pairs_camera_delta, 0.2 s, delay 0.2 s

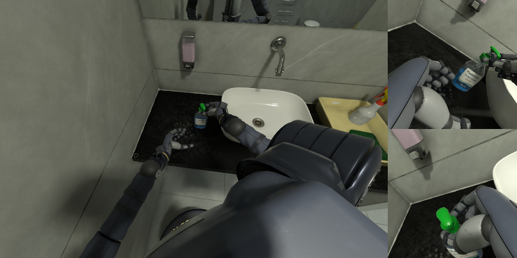R 41 -93 738, -80 0 60, 40 -75 53, 12, tips 16 30 124, 15 70 125, 7 45 62, -10 43 56, -22 42 51. L -32 41 692, 84 -11 54, 43 74 -52, 72, tips 15 -3 125, 21 -91 125, 4 -90 125, -13 -91 122, -27 -91 109. Camera 1464, 0 -57 -82

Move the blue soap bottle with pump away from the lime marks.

R: position x=+16 y=-39 z=+27 rotation rx=+0.4 ry=+9.5 rz=+13.7 grip=-12 thumb thumb_x=+2 thumb_y=+17 thumb_z=-5 index index_x=+3 index_y=-18 index_z=-5 middle middle_x=+0 middle_y=+0 middle_z=+0 ring ring_x=+0 ring_y=-1 ring_z=+0 little little_x=+1 little_y=-1 little_z=+1 | L: position x=+0 y=+0 z=+0 thumb thumb_x=+0 thumb_y=+0 thumb_z=+0 index index_x=+0 index_y=-1 index_z=+0 ring ring_x=+0 ring_y=-1 ring_z=+0 little little_x=+0 little_y=-1 little_z=+0
